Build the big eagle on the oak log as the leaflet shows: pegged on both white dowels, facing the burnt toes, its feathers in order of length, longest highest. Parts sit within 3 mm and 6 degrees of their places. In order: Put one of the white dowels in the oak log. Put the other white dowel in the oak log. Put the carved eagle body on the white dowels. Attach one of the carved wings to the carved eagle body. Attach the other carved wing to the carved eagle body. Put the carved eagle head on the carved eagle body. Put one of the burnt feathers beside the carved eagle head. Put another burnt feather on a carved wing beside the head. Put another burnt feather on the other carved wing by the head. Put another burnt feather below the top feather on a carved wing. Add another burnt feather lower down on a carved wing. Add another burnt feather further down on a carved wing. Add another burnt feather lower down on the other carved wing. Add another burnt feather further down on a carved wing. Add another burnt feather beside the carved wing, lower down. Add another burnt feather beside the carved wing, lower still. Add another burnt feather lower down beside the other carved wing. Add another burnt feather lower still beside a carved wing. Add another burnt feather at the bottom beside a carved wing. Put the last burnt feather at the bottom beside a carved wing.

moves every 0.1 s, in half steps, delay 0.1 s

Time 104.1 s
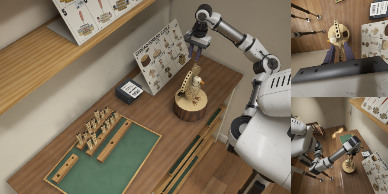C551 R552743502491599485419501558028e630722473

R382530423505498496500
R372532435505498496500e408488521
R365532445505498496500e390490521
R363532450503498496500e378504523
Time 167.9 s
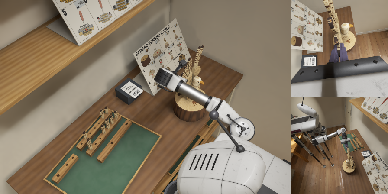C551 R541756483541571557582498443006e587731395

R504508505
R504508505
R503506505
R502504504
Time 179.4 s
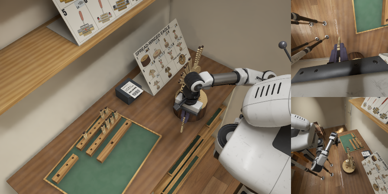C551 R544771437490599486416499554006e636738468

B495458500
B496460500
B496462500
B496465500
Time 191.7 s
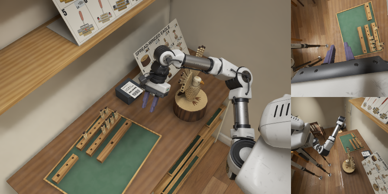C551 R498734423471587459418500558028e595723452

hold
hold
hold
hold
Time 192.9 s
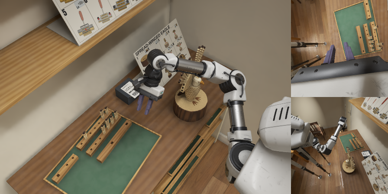C551 R489744429476590465418500557028e587727453

R428586559517498490500
R424592563519498489500
R421596566519498489500
R419596567520498491500
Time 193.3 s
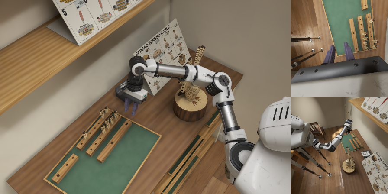C551 R475761440483595475417500555028e572731453

R419596567522500490500
R421596566521500488500
R423596566519498489500
R425594562517498490500
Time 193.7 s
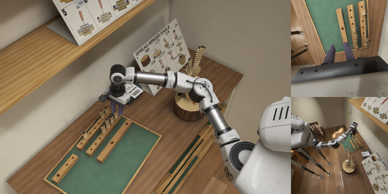C551 R459781453492599487416500554028e552737448

R430586558518498491500
R441574548516498492500
R456562539513500494500
R473550526510500498500
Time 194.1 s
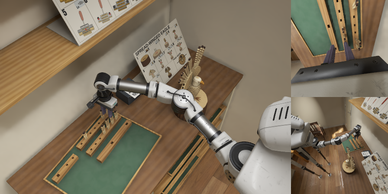C551 R447797463499600497415501553028e534745439

R485540516
R492528506503500501500
R497520504
R498510501
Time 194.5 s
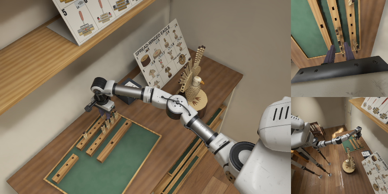C551 R445804465500600500415500553028e531749438

hold
hold
hold
R504520503
R504542505502500499500
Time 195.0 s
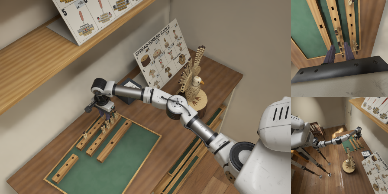C551 R445805465499600500415499553028e532749438

R505558506
R502558504
R501546502
R500532500
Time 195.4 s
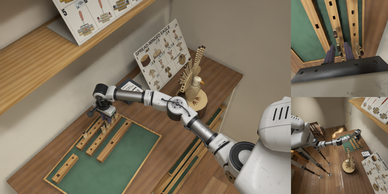C551 R446817466500600501415499553028e533755440

R500516500
hold
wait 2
R499500498500500500472
hold
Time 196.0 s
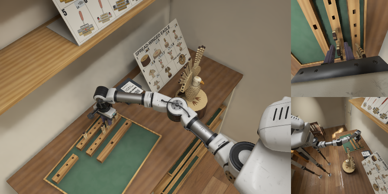C551 R446819466500600501415499553028e533756440

R500500500
hold
hold
hold
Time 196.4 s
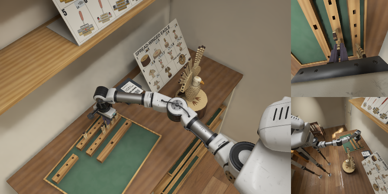C551 R446819466500600501415499553006e533756440

R500494500
R500484500
R502468499
R505454496
R520446486
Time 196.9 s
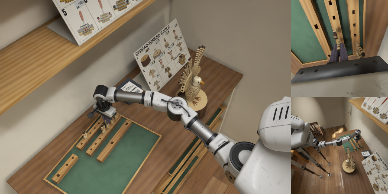C551 R446814466500600501415499553006e533753440

R544446470
R569444454
R590444437500500500500
R603444429
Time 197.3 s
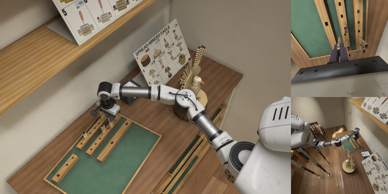C551 R456803459499600501415498553006e550743449

R610442423499502498500
R610442423
R612442423e595466514
R612442423e589478511
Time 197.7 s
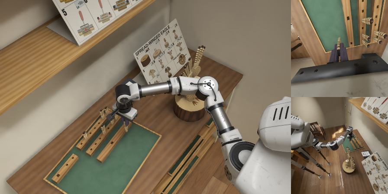C551 R481789441499600502416498554006e572732453

R612444423498502496500e588474503
R610444423e586466495
R610444423e585464488
R608444424e582468485
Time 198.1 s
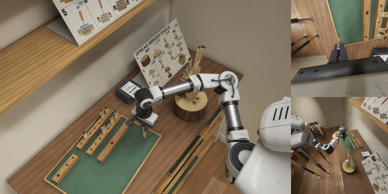C551 R501779427499600501416499555006e590726452

R606446425e578472483
R594452433e569480483
R578460445499502498500e554486483
R560468458
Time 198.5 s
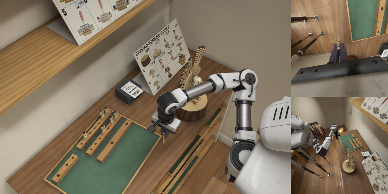C551 R523767411499600501417499555006e605721449

R544476468
R531484476497500499500
R521488483
R512492492
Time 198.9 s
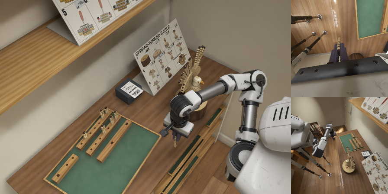C551 R530764406500600500417499555006e610720447

hold
hold
hold
R500500500 B500498500
B502494500
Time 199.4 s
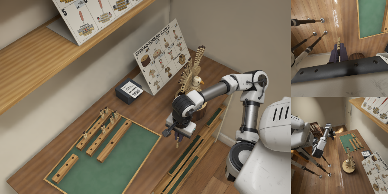C551 R531763406500600500417500555006e610720447

B503487500
B505480500
B506473500
B508468500
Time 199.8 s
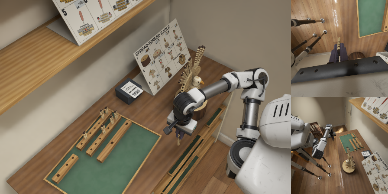C551 R534763411500600500417500555006e613720454

B509464500
B510461500
B510458500
B510458500
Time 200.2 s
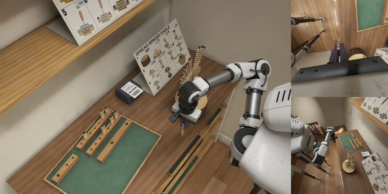C551 R540763426500600500417500555006e620720469

B510458500
B510460500
B509463500
B508467500
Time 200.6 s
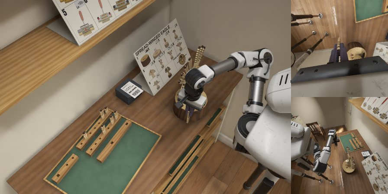C551 R548763442500600500417500555006e627720485

B507472500
B506477500
B504484500
B502491500
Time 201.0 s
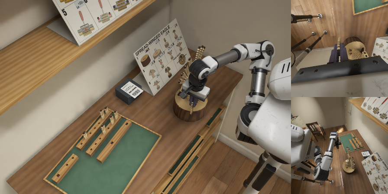C551 R552763453500600500417500555006e632720494

hold
hold
hold
hold
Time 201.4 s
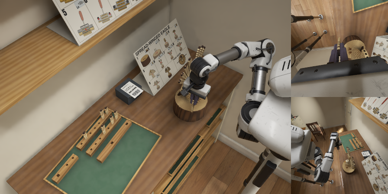C551 R553763453500600500417500555006e632720495

hold
R510492515496500502500
R518484533494500505500
R531472556489500510500
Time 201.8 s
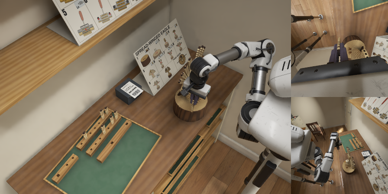C551 R554762456499600499417500555006e636723495

R542462573485500511500
R551452593480502514500e591546481
R558448608476502514500e594526464
R562448617475500517500e580514460
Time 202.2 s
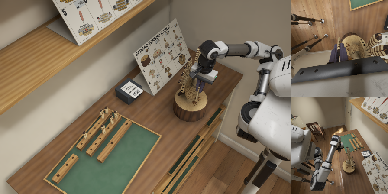C551 R563754472490599487417499556006e653732492

R559452620475500517500e559506465
R553462625475502517500e537492471
R551472631475502517500e514500491
R548492632478500515500e498500501
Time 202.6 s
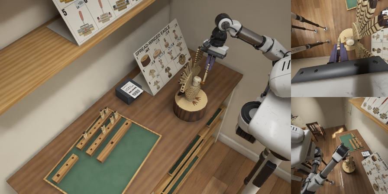C551 R576744502476591466418500557006e662733487

R541512633480500514500e485506514
R526524625482502513500e468500522
R507524612480502514500e450508535
R479516592480502514500
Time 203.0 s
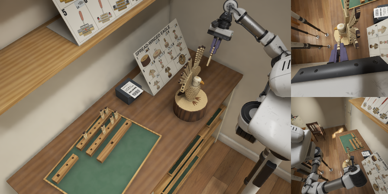C551 R583747525468584455418500558006e656734491

R458508569478500515500e424512545
R451508537481500511500e440508533
R456514510488500508500
R469516495
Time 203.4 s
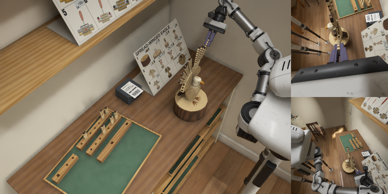C551 R576749537461573444419501558006e645737498

R482514491
hold
hold
hold
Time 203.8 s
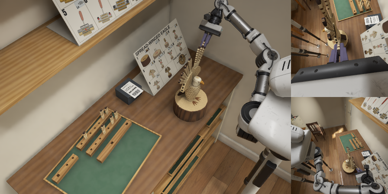C551 R573751536460572444419500558006e645738498

R505506487498502501500
R509512473
R511512472
R508508479497500499500
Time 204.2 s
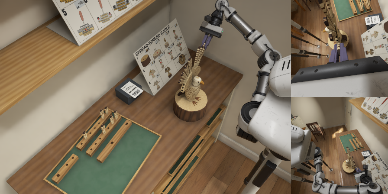C551 R574753532459572444419500559006e650740496

R506504488
hold
R500500500
hold
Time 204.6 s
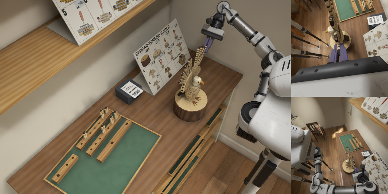C551 R575754530459571443419501559006e652740496

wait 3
R499502498
R498504496
R498506496
R496506497
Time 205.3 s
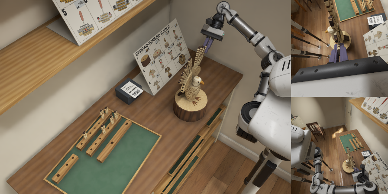C551 R574755530459571443419501559006e652740496

R496504497
R498504496
R498504496
R497504495
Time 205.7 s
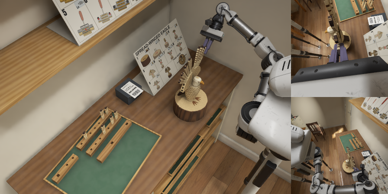C551 R574755529459571443419501559006e652741496

R496506495
R496506495
R496508495
R497506495
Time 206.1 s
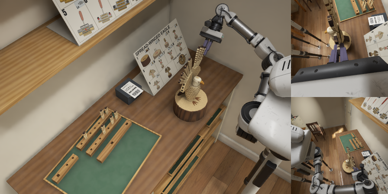C551 R573757528459571443419501559006e653742496

R497506495
R496506495
R496506495
R498506496
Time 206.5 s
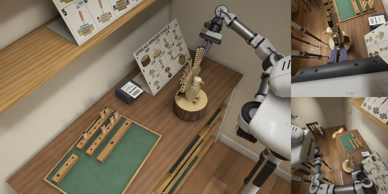C551 R572758527459571443419501559006e654742496

R498504496
R500500500
hold
R498500501
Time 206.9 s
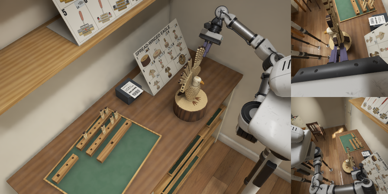C551 R572758527459571443419501559006e654742495

hold
hold
hold
R500500500500500500522
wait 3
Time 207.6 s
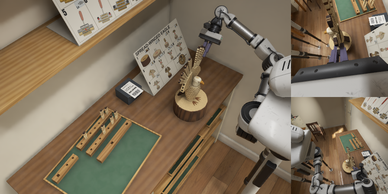C551 R572758527460571442419502559015e654742496

hold
hold
R502496504
R506488508
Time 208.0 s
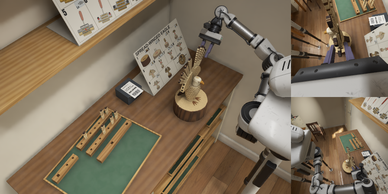C551 R572758527459571443419501559028e653742496

R515476517
R525464526503500501500
R535462523504500500500
R545468510507500497500
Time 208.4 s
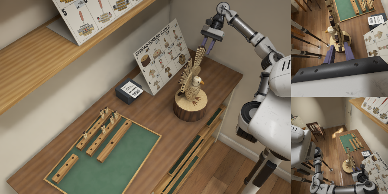C551 R576752531459572443419500559028e652739495

R545482483511500495500
R540498454513500494500
R523512423514500491500
R506522397515500490500
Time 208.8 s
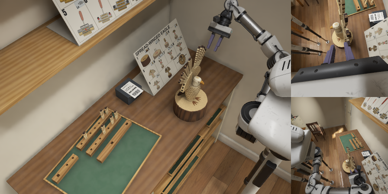C551 R585750523463578450419499559028e662736488

R491532378517500490500
R482542369519498489500
R472550372517498490500
R463556380515498489500
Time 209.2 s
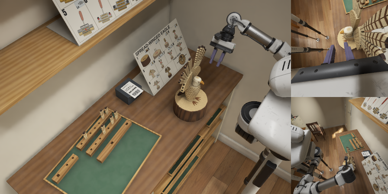C551 R583757500468586460419497558028e674733476

R460556397513498490500
R466550414511498490500
R473538433507498492500
R479528450506498495500e491498509
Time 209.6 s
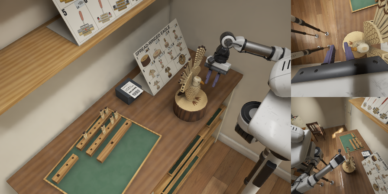C551 R575767480475591467418498557028e675729473

R484520466e493518519
R490514478502500499500e494524520
R495508489e495516513
Re496506506
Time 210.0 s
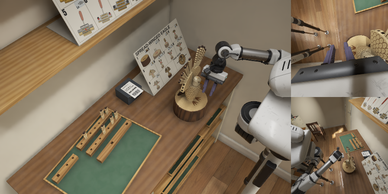C551 R573771473477593470417498556028e674732476

hold
hold
hold
B500501500
B499506500
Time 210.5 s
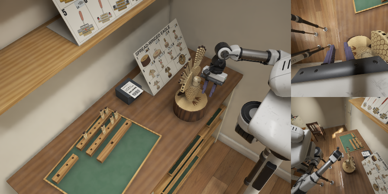C551 R572771473477592469417498556028e674732476

B497513500
B495520500
B494526500
B493531500
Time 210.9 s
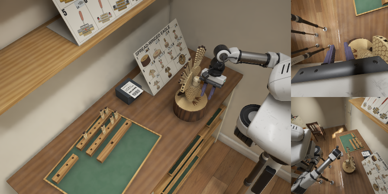C551 R569771466477592469417498556028e670732469

B492536500
B491539500
B490541500
B490542500
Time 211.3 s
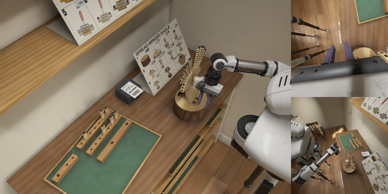C551 R561771449477593469417498556028e663732455

R502500499 B490542500
B490541500
B491538500
B492535500
